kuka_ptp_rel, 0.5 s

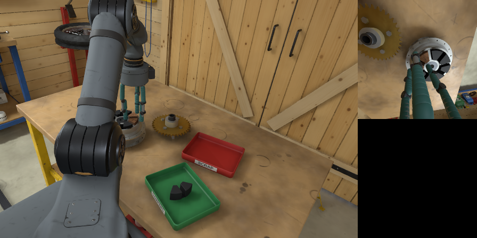R joints -50 11 39 82 -19 69 75, 492 387 945, 0 0 -100, -82 -57 0, 53. Torso joints 755. Camera -22 -221 1443, 67 51 -54, 65 -76 8

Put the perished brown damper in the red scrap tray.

PTP_REL {A1 -0.03, A2 0.01, A3 -0.04, A4 0.12, A5 0.04, A6 -0.10, A7 0.06}
GRIP(29.7)
